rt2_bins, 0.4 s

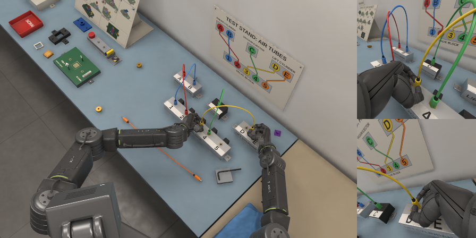R 724 -161 64, 27 86 -43, 94 -33 -9, 3, tips 14 28 90, 15 49 91, 5 37 54, -8 36 48, -18 34 43. L 656 20 53, 43 -56 -71, -77 -63 2, 3, tips 14 -28 90, 16 -49 91, 6 -38 54, -8 -36 48, -18 -35 44. Base. Camera 16 -222 1235, 45 25 -86, 47 -88 -1

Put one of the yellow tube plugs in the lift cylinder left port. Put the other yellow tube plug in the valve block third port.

0 127 128 126 128 128 128 255 129 131 127 129 125 126 128 128 127 128 128 128 128 128 128 128 128 126 129 128 128 255 128 128 128 128 129 128 128 128 128 128 128 128 128 128 128 128 128 128
